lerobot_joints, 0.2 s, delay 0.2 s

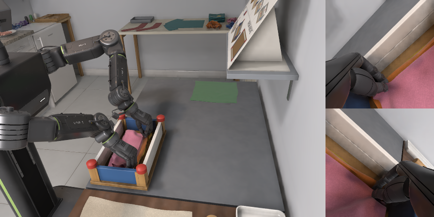R joints 102 27 -124 106 50 -59 100, 547 -88 43, 0 -1 -100, 100 -5 0, 0, tips 14 37 105, 19 46 107, 2 40 105, -11 38 103, -23 40 91. L joints 103 29 -125 106 50 -56 96, 551 93 47, 0 0 -100, -100 1 0, 0, tips 13 -34 105, 19 -42 106, 3 -41 106, -10 -38 103, -24 -40 91. Torso joints 643. Base. Camera 871 -741 713, -23 82 -52, 97 23 -7
{"right_j1.pos": 102.1, "right_j2.pos": 27.4, "right_j3.pos": -124.4, "right_j4.pos": 106.1, "right_j5.pos": 49.7, "right_j6.pos": -59.0, "right_j7.pos": 100.1, "right_grip.pos": 0, "right_thumb_x.pos": 13.7, "right_thumb_y.pos": 37.2, "right_thumb_z.pos": 104.7, "right_index_x.pos": 18.6, "right_index_y.pos": 45.8, "right_index_z.pos": 106.5, "right_middle_x.pos": 1.8, "right_middle_y.pos": 39.6, "right_middle_z.pos": 105.2, "right_ring_x.pos": -10.9, "right_ring_y.pos": 38.4, "right_ring_z.pos": 102.6, "right_little_x.pos": -22.8, "right_little_y.pos": 39.5, "right_little_z.pos": 91.3, "left_j1.pos": 103.0, "left_j2.pos": 29.0, "left_j3.pos": -124.9, "left_j4.pos": 106.0, "left_j5.pos": 49.8, "left_j6.pos": -55.6, "left_j7.pos": 96.4, "left_grip.pos": 0, "left_thumb_x.pos": 12.5, "left_thumb_y.pos": -33.8, "left_thumb_z.pos": 105.3, "left_index_x.pos": 18.8, "left_index_y.pos": -42.1, "left_index_z.pos": 105.5, "left_middle_x.pos": 3.2, "left_middle_y.pos": -41.4, "left_middle_z.pos": 106.4, "left_ring_x.pos": -10.3, "left_ring_y.pos": -38.3, "left_ring_z.pos": 102.5, "left_little_x.pos": -23.6, "left_little_y.pos": -40.4, "left_little_z.pos": 91.3, "t1.pos": 643.1, "forward.pos": 0.0, "left.pos": 0.0, "turn_left.pos": 0.0}

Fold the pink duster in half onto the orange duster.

{"right_j1.pos": 102.6, "right_j2.pos": 27.6, "right_j3.pos": -124.2, "right_j4.pos": 106.4, "right_j5.pos": 50.1, "right_j6.pos": -59.3, "right_j7.pos": 99.9, "right_grip.pos": 0, "right_thumb_x.pos": 17.1, "right_thumb_y.pos": 67.2, "right_thumb_z.pos": 88.0, "right_index_x.pos": 15.8, "right_index_y.pos": 25.5, "right_index_z.pos": 96.9, "right_middle_x.pos": 4.1, "right_middle_y.pos": 32.4, "right_middle_z.pos": 100.5, "right_ring_x.pos": -10.9, "right_ring_y.pos": 39.1, "right_ring_z.pos": 102.5, "right_little_x.pos": -22.6, "right_little_y.pos": 39.4, "right_little_z.pos": 91.2, "left_j1.pos": 103.4, "left_j2.pos": 29.3, "left_j3.pos": -124.8, "left_j4.pos": 106.6, "left_j5.pos": 50.1, "left_j6.pos": -55.9, "left_j7.pos": 96.2, "left_grip.pos": 0, "left_thumb_x.pos": 16.7, "left_thumb_y.pos": -66.1, "left_thumb_z.pos": 88.2, "left_index_x.pos": 15.0, "left_index_y.pos": -23.2, "left_index_z.pos": 96.8, "left_middle_x.pos": 4.2, "left_middle_y.pos": -30.8, "left_middle_z.pos": 100.5, "left_ring_x.pos": -10.3, "left_ring_y.pos": -38.2, "left_ring_z.pos": 102.5, "left_little_x.pos": -23.5, "left_little_y.pos": -40.3, "left_little_z.pos": 91.3, "t1.pos": 643.1, "forward.pos": 0.0, "left.pos": 0.0, "turn_left.pos": 0.0}
